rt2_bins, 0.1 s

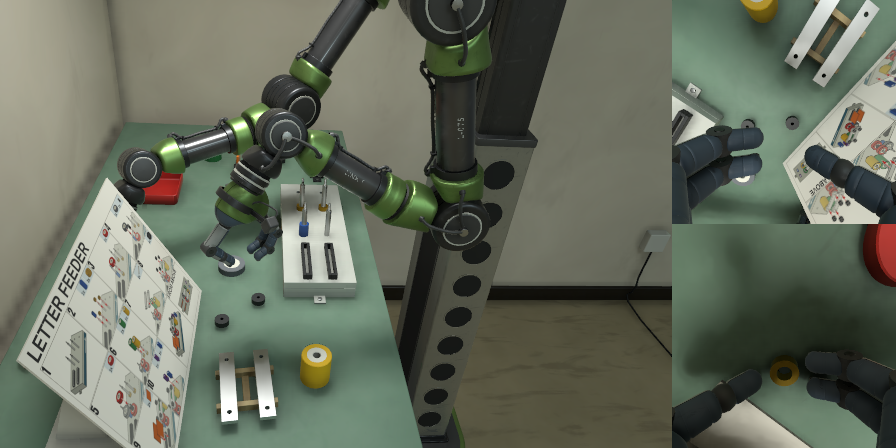R 612 92 8, -1 0 -100, -64 -77 1, 33, tips 0 -26 130, 12 25 131, -12 25 131. L 361 259 177, 0 0 -100, 84 54 0, 32, tips 0 25 130, 12 -24 131, -12 -24 131. Base. Camera 324 1027 773, -13 -82 -55, -99 9 9

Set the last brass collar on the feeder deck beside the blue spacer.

0 128 128 128 128 128 128 188 128 128 128 128 128 128 128 128 128 128 128 128 128 128 128 190 128 128 128 128 128 128 128 128 128 128 128 128
